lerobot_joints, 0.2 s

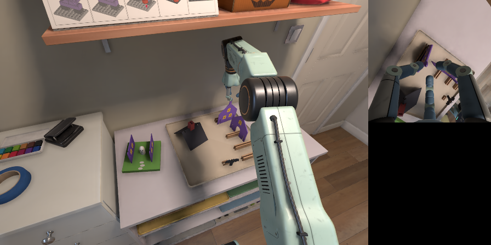R joints 20 47 42 -11 76 157, 615 -280 190, 2 -26 -97, -99 -10 0, 30, tips 0 -23 146, 20 11 146, -20 12 146. Torso joints 225. Base. Camera 52 182 676, 67 -24 -70, -34 -94 0
{"j1.pos": 19.5, "j2.pos": 46.9, "j3.pos": 42.1, "j4.pos": -10.7, "j5.pos": 75.8, "j6.pos": 157.0, "grip.pos": 21, "thumb_x.pos": 0.0, "thumb_y.pos": -23.2, "thumb_z.pos": 146.4, "index_x.pos": 19.8, "index_y.pos": 11.4, "index_z.pos": 146.2, "middle_x.pos": -19.6, "middle_y.pos": 11.5, "middle_z.pos": 146.1, "t1.pos": 224.9, "forward.pos": 0.0, "left.pos": 0.0, "turn_left.pos": 0.0}

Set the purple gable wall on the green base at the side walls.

{"j1.pos": 19.5, "j2.pos": 46.4, "j3.pos": 43.1, "j4.pos": -10.7, "j5.pos": 74.9, "j6.pos": 157.3, "grip.pos": 21, "thumb_x.pos": 0.0, "thumb_y.pos": -23.5, "thumb_z.pos": 146.4, "index_x.pos": 19.9, "index_y.pos": 11.8, "index_z.pos": 146.0, "middle_x.pos": -19.7, "middle_y.pos": 11.6, "middle_z.pos": 146.1, "t1.pos": 224.9, "forward.pos": 0.0, "left.pos": 0.1, "turn_left.pos": 0.0}
